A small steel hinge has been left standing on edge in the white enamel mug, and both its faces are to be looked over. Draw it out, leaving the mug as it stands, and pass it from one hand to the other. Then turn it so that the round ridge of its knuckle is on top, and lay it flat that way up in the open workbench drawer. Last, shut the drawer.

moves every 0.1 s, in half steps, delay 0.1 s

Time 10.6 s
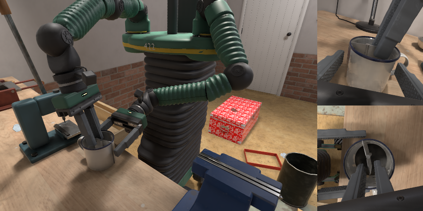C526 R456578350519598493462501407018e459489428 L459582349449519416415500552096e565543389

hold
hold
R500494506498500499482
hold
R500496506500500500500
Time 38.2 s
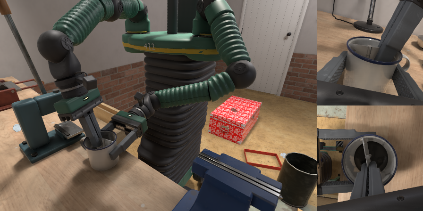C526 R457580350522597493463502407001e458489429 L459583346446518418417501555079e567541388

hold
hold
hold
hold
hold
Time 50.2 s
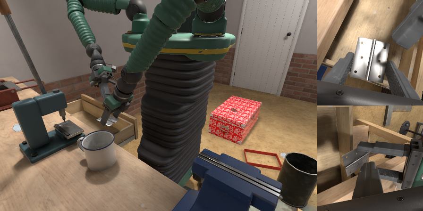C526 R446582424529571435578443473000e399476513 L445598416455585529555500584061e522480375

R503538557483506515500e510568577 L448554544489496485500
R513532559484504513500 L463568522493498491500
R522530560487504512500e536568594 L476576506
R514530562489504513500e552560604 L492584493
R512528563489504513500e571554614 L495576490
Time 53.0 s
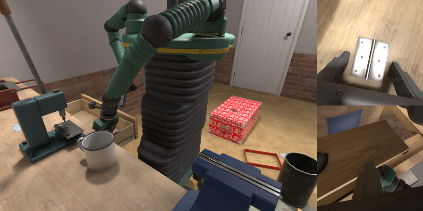C526 R451607466498549413590463478000e429509564 L432630424467592520553500585076e501508391

R498520495 L511418500
R498520495 L517412500
R498520495e504520495 L523406501
R497520497 L528402500
R499518497 L532402502
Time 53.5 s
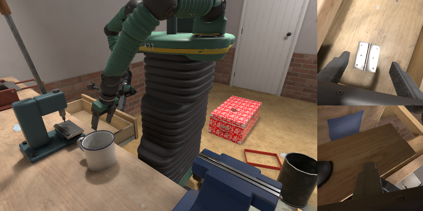C526 R449613465498548412590463478000e428515562 L435607424466592520552501585076e503489386

R500520496 L531402504
R498520495 L531402504e541426488
R497516497 L525420501e535442492
L516458502e519472497
L506488502
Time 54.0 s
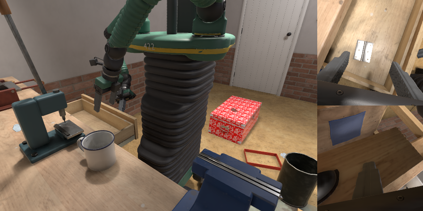C526 R448618464498548412590463478000e428519559 L441584424466592520552501585076e513468382

R502498501
hold
hold
L504496501500498500500
L506496500
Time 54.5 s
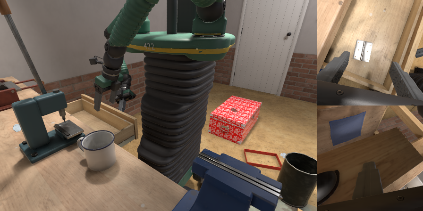C526 R448618464498549413590463478000e428519559 L441584424467592520552500585076e514467382

L507498498
hold
hold
hold
R495498491499502502500
R488498482497502501500
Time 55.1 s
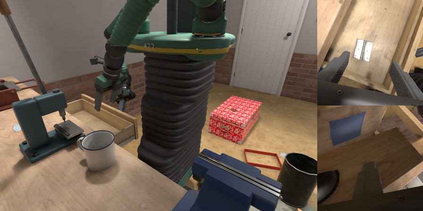C526 R448618464498549413590463478000e428519559 L442584424467592520552500586076e514467382

R485498479
R481498477497502501500
R478498474497504501500
R477498472497504501500
R471498465496504500500e496514488
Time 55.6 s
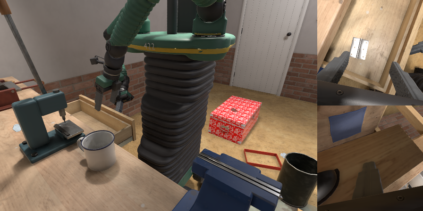C526 R444618459496547412590463477000e427521557 L442584424466592520552500586076e514467382

R467500459496504500500e496518483
R461500452496504500500e495520481
R456500448496506500500
R455500446496506500500
R456500448496506500500
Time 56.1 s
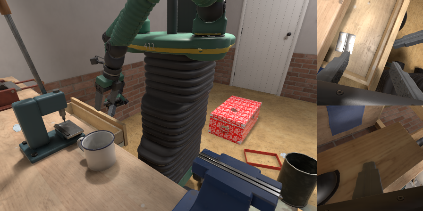C526 R434619448493543410589462475000e425526552 L442584424466592520552501586076e514467382

R456500448493506502500
R456500448493506502500e495524470
R458500449496506500500
R458500449496506500500
R458498449495506502500
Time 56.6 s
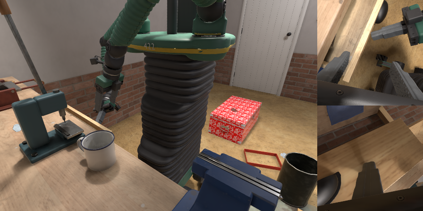C526 R422619434488538408588461472000e423532544 L442584424466592520552501586076e514467382

R456500448495506502500
R458500449496504500500e494520461
R458500449496504500500
R461498452496506500500
R463500458496506500500
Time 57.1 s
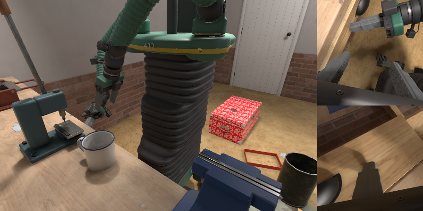C526 R410620420484534407587461471000e420537533 L442584424466592520552501586076e514467382

R470498462496504500500
R474498468497504501500
R480498475497504501500
R485498483
R492496488
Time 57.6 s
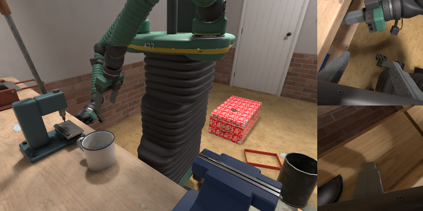C526 R402620410480530407586460468000e419540524 L442584424467592520552500586076e514467382

R494496489e502506490
R495496490497502501500
hold
R495496490500500500500
hold
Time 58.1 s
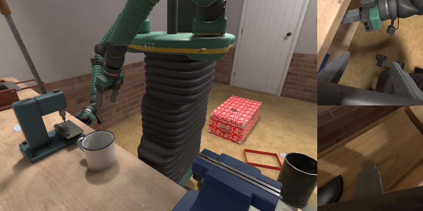C526 R400620409479529407586460468000e419541523 L442584424466592520552501585076e514467382

hold
R521496519
R546498548499500502540
R562498567500500500540e525498562
R564494572498500499540e525494562
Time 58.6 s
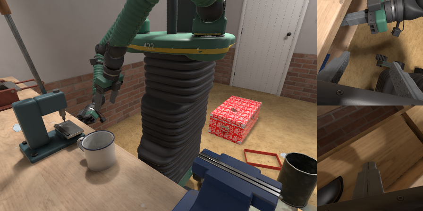C526 R405621414479530407586460468006e421540528 L442585423467592520552500586076e514467382

R566494573497500501530e523492556
R562498567e520490547
R540498541500498500500e511492526
hold
hold
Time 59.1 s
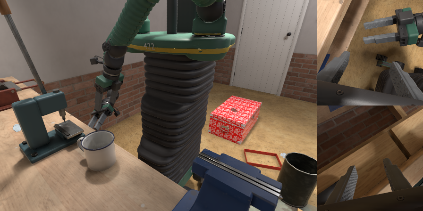C526 R419620430479529407586460468050e427538541 L442584424466592520552500586076e514467382

hold
hold
hold
hold
hold
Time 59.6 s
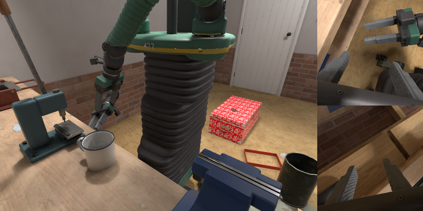C526 R419620430479530407586460468050e427538541 L442584424467592520552500586076e514467382

hold
hold
hold
hold
hold
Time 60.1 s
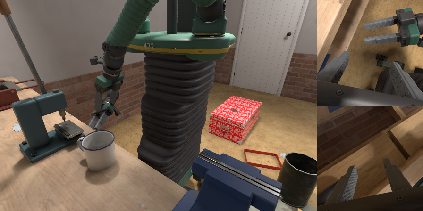C526 R419620430479530407586460468050e427538541 L442584424467592520552500586076e514467382

done
